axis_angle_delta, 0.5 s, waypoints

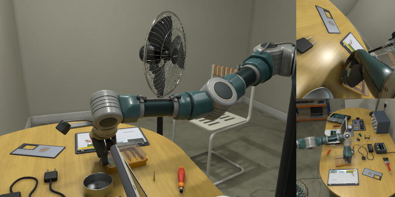R 561 -542 15, -9 6 -99, -64 -77 1, 9, tips 18 30 106, 18 65 107, 6 43 75, -10 40 66, -21 39 60. Camera 1108 -102 413, -85 -45 -29, -47 88 0

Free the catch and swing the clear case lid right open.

position: -3.2 3.5 0.1; rotation: 0.63 0.76 0.16 14.7; gripper: 1.0; thumb: 0.0 0.0 0.0; index: 0.0 0.0 0.0; middle: 0.0 0.0 0.0; ring: 0.0 0.0 0.0; little: 0.0 0.0 -0.1
